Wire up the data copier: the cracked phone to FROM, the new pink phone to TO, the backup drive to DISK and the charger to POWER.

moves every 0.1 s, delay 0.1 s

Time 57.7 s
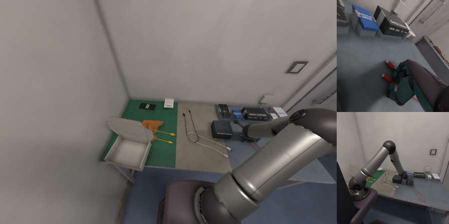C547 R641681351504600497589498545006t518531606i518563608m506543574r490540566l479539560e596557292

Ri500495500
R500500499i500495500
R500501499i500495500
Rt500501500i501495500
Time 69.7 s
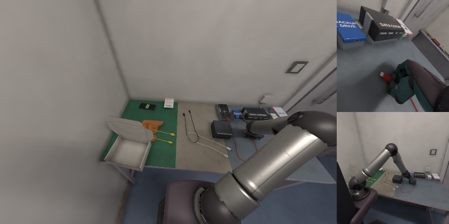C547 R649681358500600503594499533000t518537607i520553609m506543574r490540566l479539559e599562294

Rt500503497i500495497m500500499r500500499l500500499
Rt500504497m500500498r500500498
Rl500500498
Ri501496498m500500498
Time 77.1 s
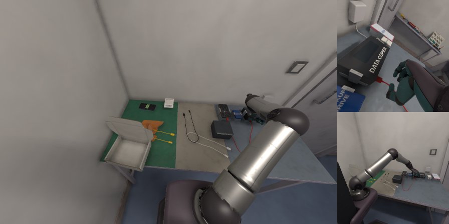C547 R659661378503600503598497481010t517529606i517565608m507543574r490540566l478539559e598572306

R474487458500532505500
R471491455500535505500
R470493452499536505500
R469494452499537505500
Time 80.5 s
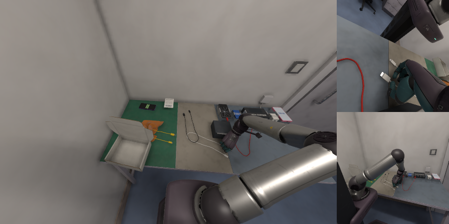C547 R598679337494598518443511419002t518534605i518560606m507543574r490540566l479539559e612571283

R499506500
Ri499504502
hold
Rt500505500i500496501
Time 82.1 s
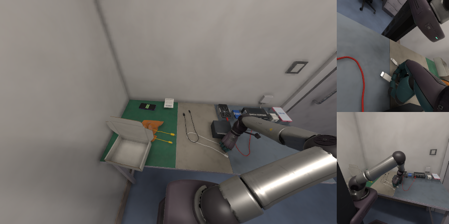C547 R598681337494598518443511419000t518538606i519552607m507543572r490540565l478539558e615575282

Rt501506497i501494497m500500498l501500499
R500501499
Rt501508496i501493496r500500499l500500499
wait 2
R500495496t501509495i501491495m500500499r500500499l500500499
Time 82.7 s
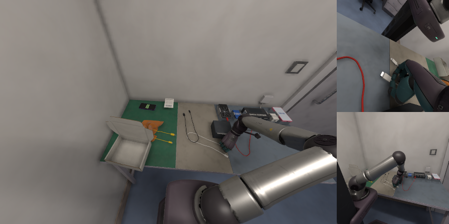C547 R598681337494598518443511419000t518538606i520552608m507543570r490541562l479540557e615575282

R501489492500499500500
R505481488500497500500t501511494i501490494m500500498r500501499
R511475485500493500500
R521468482500488499500t501512493i500489493r500501499l501501499
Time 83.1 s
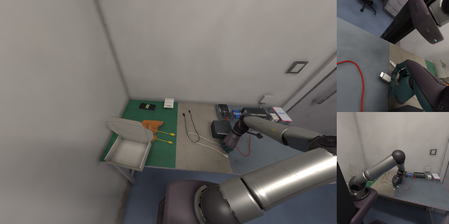C547 R599677335494598518444511418000t517538606i520552608m507543569r490541561l478540556e614573280

R531462480499483499500t502513493i502488492
R538462482499478498500
R543467486499473498500t502514492i502487491m500501499r500500499l500500499
R544476493499469498500t503515491i503486490
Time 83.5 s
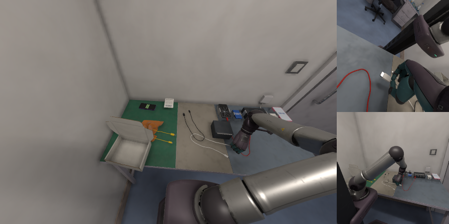C547 R608666329492598516461512409000t517538607i519552608m507543568r490542561l479541555e612567274

R544483498499466498500
R544488502499464497500t503516490i503485489r500500499
R544491505499464497500
R544494506499463497500t503517489i503484488m500500499l500500499
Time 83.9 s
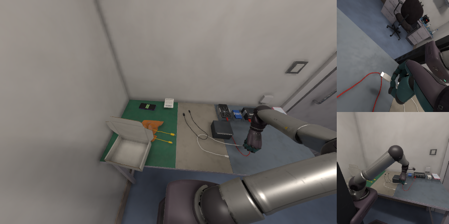C547 R623661329489599512498512401000t517538607i519552608m507544567r490542560l479540554e611565274

R544496508499463498500
R543497510500463498500t504519488i504483487
R542499513500463498500
R539501515500463497500
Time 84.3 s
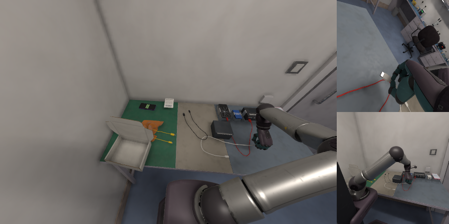C547 R637660331487599506538511408000t517539606i519552609m507544566r490541559l478540553e611567275

R537503516501463498500t504520487i505482486m500500499r499501499l500501499
R535505518501463498500t504520486i505481485
R535506519501463498500
R534508521501463498500t504521485i505480484m500500499r500500499
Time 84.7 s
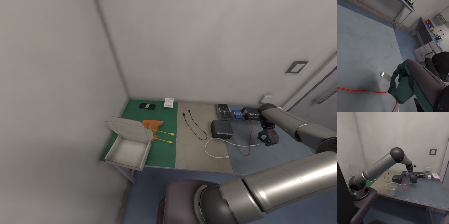C547 R649661336487599501571510431000t517539607i519552609m507544566r490542558l478541553e613569276

R533510522502464498500
R531511522502464499500t504522484i505479483e511516494
R530510522502466499500
R525508518501471499500t505523483i506478482m500500499r500501499l501500499
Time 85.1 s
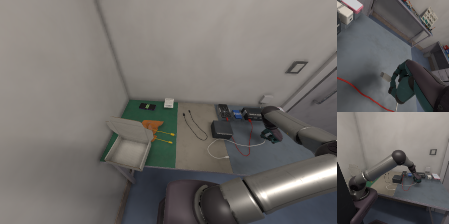C547 R660664343488599497593510464000t517539607i519552609m507544565r490542558l478541552e615573275

R519506515501477499500
R511504509501485499500t505525481i506478480
hold
Rt505526480i506477479m500501499r500500499
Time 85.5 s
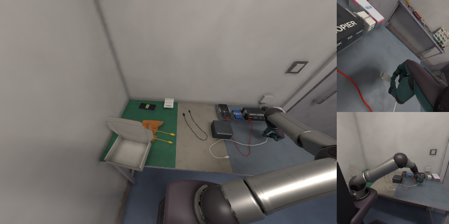C547 R667666348490599494599509488000t517539607i519552609m507544564r490543557l479541551e618577274

hold
hold
R500502509
R500504520
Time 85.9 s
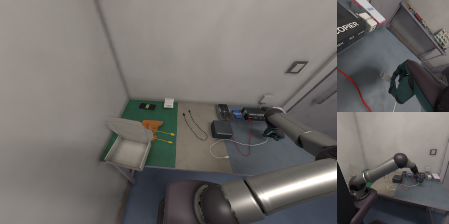C547 R667666348490599495599509490000t517539607i519552609m507545563r490543556l479541551e618577274

R501508534
R502510544
R502510548
R501508547
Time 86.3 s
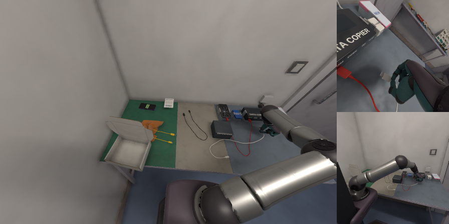C547 R668669359490599495599509489000t517539607i519552609m507545563r490543556l479541551e618582282

R501505540
R501503532
R500501521
hold
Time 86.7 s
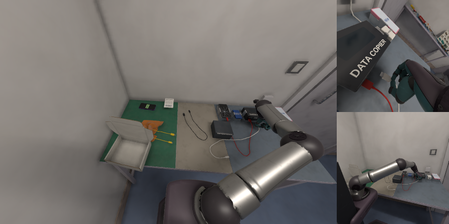C547 R669671372490599495599509489000t517539607i519552609m507545563r490543556l479541551e616590294

hold
hold
hold
R500499504
R501499508
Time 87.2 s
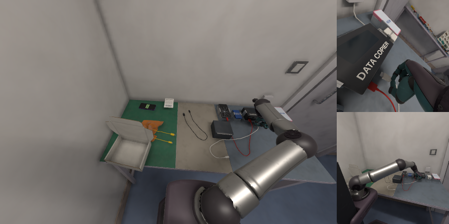C547 R669671374490599495599509489000t517539607i519552609m507545563r490543556l479541551e615592297

R501498510
R501498510
R501498508
R500499506
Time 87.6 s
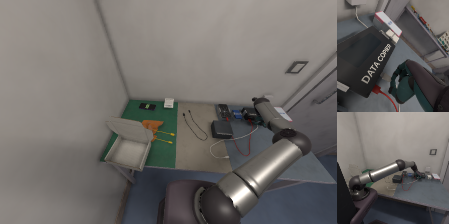C547 R669671377490599495599509489000t517539607i519552609m507545563r490543556l479541551e614594300

R500500504
R500501502
R501502501
R500502501
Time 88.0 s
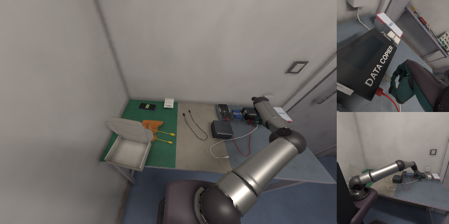C547 R670671378490599495599509489000t516539607i519552609m507545563r490543556l479541551e613596302

R499500502
R498498502
R497496504
R496496505
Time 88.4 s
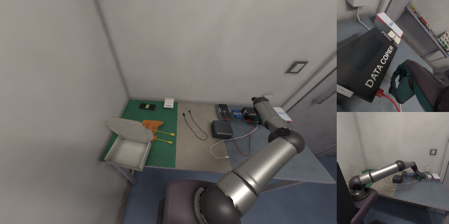C547 R670672379490599495599509489000t516540607i519552609m507545563r490543556l479541551e613596302

R496496508
R496497510
R496498512
R496498513
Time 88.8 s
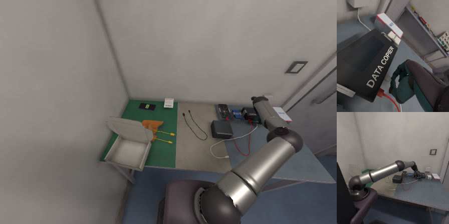C547 R670671380490599494599509489000t516540607i519552609m507545563r490543556l479541551e612597304

hold
Ri506476478l500501500
hold
hold
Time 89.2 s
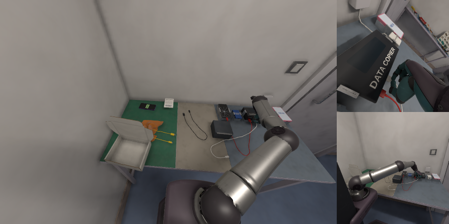C547 R670671382490599494599509489000t516540607i519552609m507545563r490543556l478542551e611598306

R497498506
R496498503t505518487i505483485m500500502r500499502l500499501
R496497500t503504496i501499494m499499504r500497504l500499503
R496496498t502492500i499511498m499498509r500498508l501498507
R497488496t502488501i499512499m500499505r500499507l501498506
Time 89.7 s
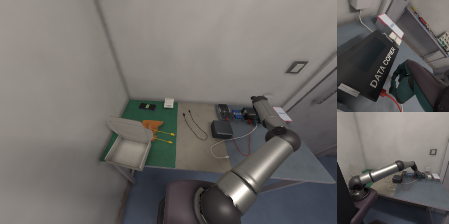C547 R669671381490599495599509489000t516540606i519554608m506545566r490541559l478541553e612597305

R497479491500501500500t501492501i499507500
R491473479500505499500t500493500i499507500m500500502r500500502l500499502
R481472467500510498500i499503500m500500504
R469479456500516497500r500500501l500500501
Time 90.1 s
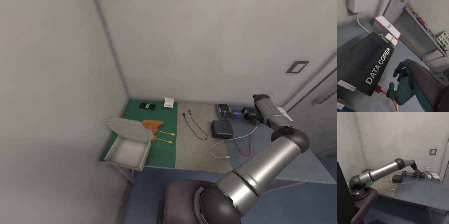C547 R667665377491599495599509487010t518530606i518565607m506544571r490540565l479539559e612593301

R460489448500521496500
R455496443500524496500
R453500440500526496500
R452500439499526496500e494469473
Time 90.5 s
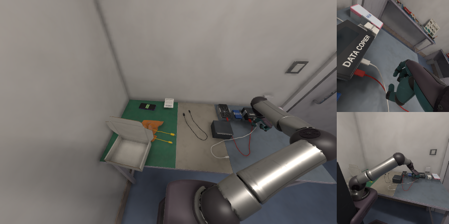C547 R656662362494600498594505465012t518528606i517567607m507544574r490540566l479539559e613579290

R451501440499527496500e493473476
R448501443499527496500e492475480
R444500448500527496500e490477485
R439500454500527497500
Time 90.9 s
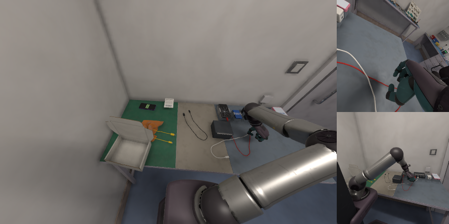C547 R640662344499600499580500440012t518528606i517567607m507544574r490540566l479539559e610569282

R436500459500526498500
R434500463500526499500
R432500465500526500500
R431500466501527500500
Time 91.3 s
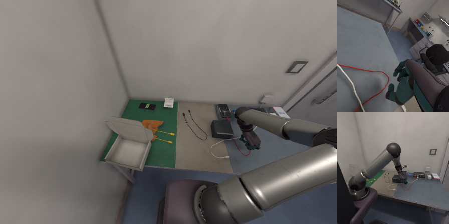C547 R620662331502600500559499420012t518528606i517567607m507544574r490540566l479539559e607562279

R432504467501527500500
R440517471501527499500e499502507
R450531476500526499500
R465539484500521500500
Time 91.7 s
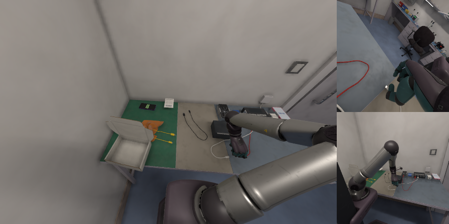C547 R600665321503600501533500406012t518528606i517567607m507544574r490540566l479539559e604558279

R478537490500514500500
R488525495
R494513497
hold
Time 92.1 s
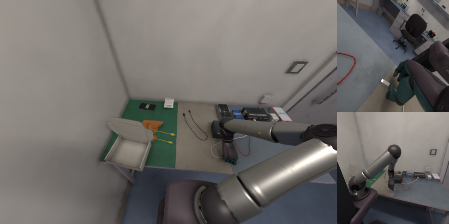C547 R593676318504600500519500402012t518528606i517567607m507544574r490540566l479539559e607565285

R499501499500501500500
hold
hold
hold
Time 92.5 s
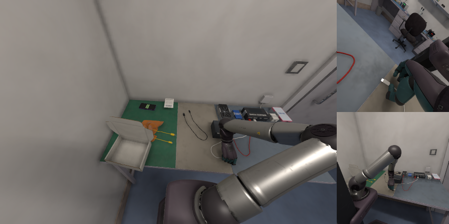C547 R593677318504600500517500402012t518528606i517567607m507544574r490540566l479539559e607566285

R496504500t500502499i500498499
R492507501t501510496i502491496m500500498r500500498l500500498
R492510502t500504499i501497499m499500500r500500499l501500500
R494509502t501511496i502491496m500500498r500500498l501500499
R497509501t500498501i500500501m500500501r500500501l500500501
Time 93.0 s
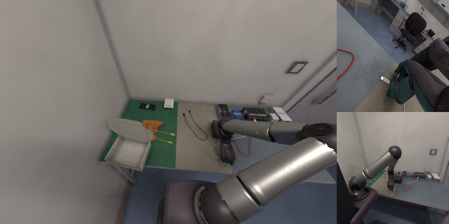C547 R591678318504600500518499402003t518534604i519561605m506544573r490540565l479539558e607567287

R498508500t500506498i501493498m500500498r500500499l500500499
Rt499494503i498505504m500500502r500500501l500500501
R499503499r500500501
Rt499493503
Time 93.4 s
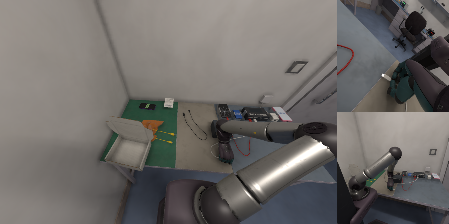C547 R590681318504600500517499402000t518537604i519557605m506544572r490540565l479539558e608569289

Rt500503501i501496501
Rt500504500i501495500
Ri500495500
Rt500503500i500495500
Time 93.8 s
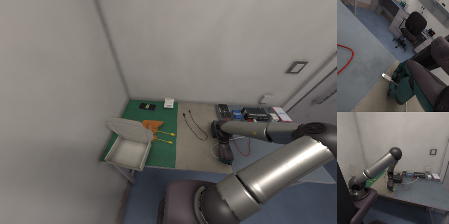C547 R590682318504600500517500402002t518534607i519559608m506544574r490540566l479539559e608569289

Ri500495500
Ri501495500
Rt500502500i501496500
Rt500502498i501496498
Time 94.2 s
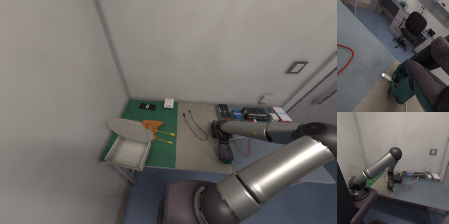C547 R590682318504600500517500402000t518537607i519554608m506544574r490540566l479539559e608569289

Rt500503498i500495498m500500498r500500499l500500499
Rt500504498r500500498
Ri501496498m500500498l500500498
hold
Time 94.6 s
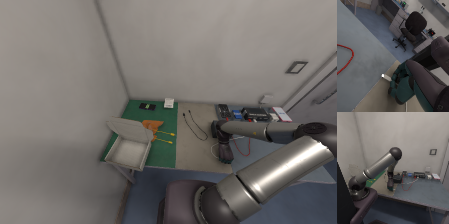C547 R590682318504600500517500402000t517537606i519552608m506544573r490540565l479539559e608569289

Ri501496498m500500499r500500499
hold
hold
R500493499
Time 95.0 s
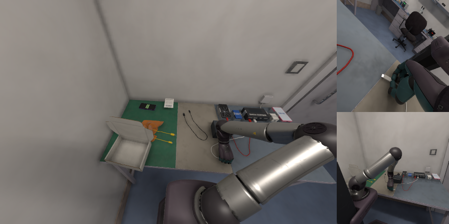C547 R590682318504600500517500402000t517538606i520552608m506544572r490540564l479539557e608569289

R501486500
R506476500500495500500
R511469502500488500500t501505498i501495497m500500499
R519462504500480500500
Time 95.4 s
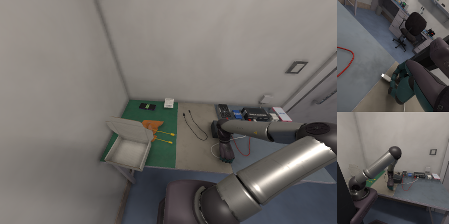C547 R591678319504600500519500402000t517538606i519552608m506544572r490540563l479539557e607567287

R527458507500473500500t501506497i501494496m500500499r500501499l500501499e488474474
R539464510500469500500t501507496i501493496m500500499
R548473513500467499500
R556485518500467499500t501508495i500492495m500500499r500500499l501500499
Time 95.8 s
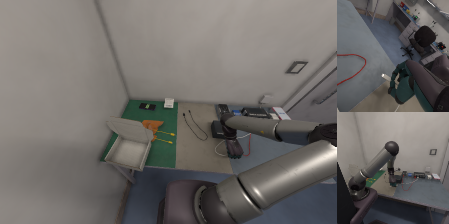C547 R599666321503600501543500410000t518538607i521552608m507544570r490541563l478540557e603558280

R558492522500466499500
R556497529500466499500t501510494i499491494m500500499r500500499
R553499537500466499500
R546499545501466499500t502511494i501490493m500500499r500500499e512514501
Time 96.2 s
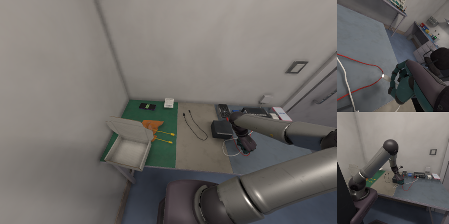C547 R617662328502600502573500432000t517538607i520551608m507544569r490541562l479540556e604557275

R541499550501466499500e513516504
R537500551501468499500t502512493i502488492m500500499l500500499
R533502549501470499500
R525508540501474498500t502514492i502487491r500501499
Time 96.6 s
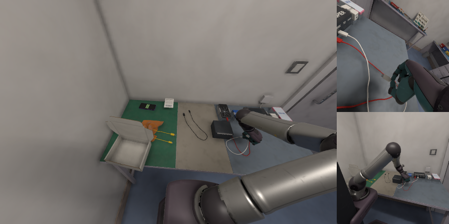C547 R631662343502600503593500463000t517538606i519551608m507544568r490541561l479540555e607562275

R516513528501479498500
R508512515501487498500t502515491i502486490m500500499
R503508507
Rt503516490i503485489r499500499l500501499
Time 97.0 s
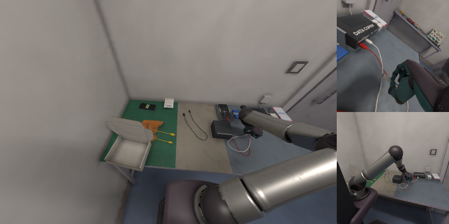C547 R638665353502600504599498487000t517538607i520552609m507544568r490542560l479540555e610566278

hold
Rt503517489i504484488m500500499
hold
Rt503518488i504483486r500501499
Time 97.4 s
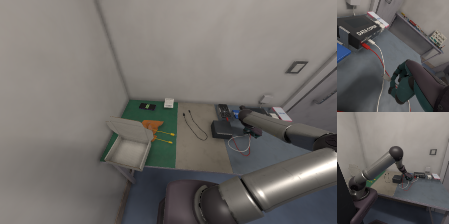C547 R638666354503600504599498489000t517538607i519552609m507544567r490541560l478541554e611567278

hold
R499499499t503519487i504482485m500501499l500500499
hold
Rt504520486i505481484r500500499
hold
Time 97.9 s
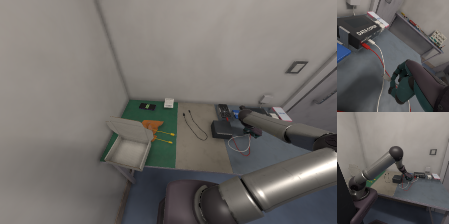C547 R638666354503600504599498489000t517538606i519552609m507545566r490542559l478541553e611567278

Rt504521485i505480483m500500499r500500499l501500499
hold
Rt504522484
Rt504523484i505479482m500500499r500501499
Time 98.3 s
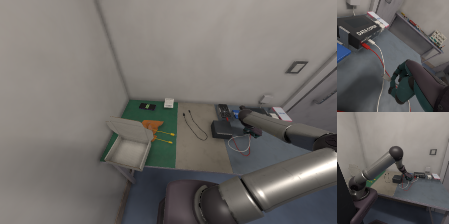C547 R638666354503600505599498489000t517538606i519552609m507545565r490542558l479541552e611567278

hold
Rt504524483i505478481l500501499
Rt505524482i506477480r500500499
hold
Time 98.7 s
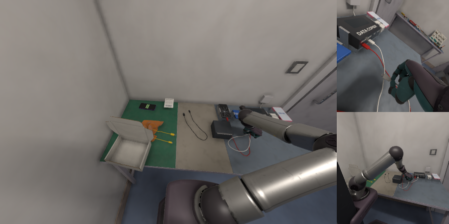C547 R638666354503600505599498489000t517539607i519552609m507545564r490543557l478541552e611567278

Rt505525481i506476479m500500499
hold
hold
hold
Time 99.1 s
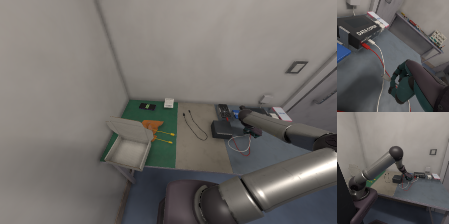C547 R638666354503600505599498489000t517539607i519552609m507545563r490543556l478542551e611567278

hold
hold
hold
hold
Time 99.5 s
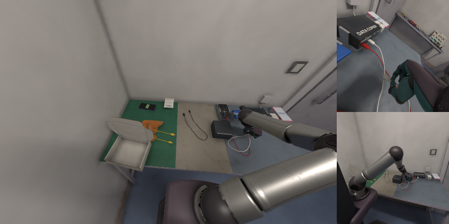C547 R638666354503600505599498489000t517539607i519551609m507545563r490543556l478542551e611567278

hold
hold
hold
hold
